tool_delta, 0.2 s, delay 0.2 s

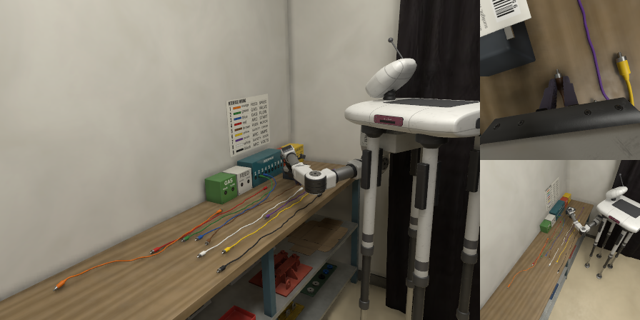R 293 653 1856, 29 91 31, 73 0 -68, 14. Base. Camera 668, -2 26 97, 100 7 0

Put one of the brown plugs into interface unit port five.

R510497481501500498486 B500500500
